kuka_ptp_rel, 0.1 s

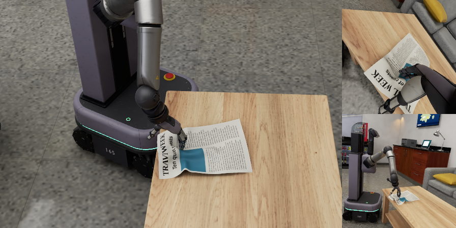R joints 134 15 -38 106 -118 43 59, 386 -363 476, -28 -12 -95, 78 54 -30, 81, tips 13 -11 103, 17 89 104, 3 90 106, -11 90 102. Torso joints 365. Camera 1108 -1379 1699, -42 61 -67, 85 53 -5

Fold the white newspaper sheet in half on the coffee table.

PTP_REL {A1 -0.54, A2 0.42, A3 0.38, A4 -0.20, A5 0.37, A6 -0.41, A7 -0.46}
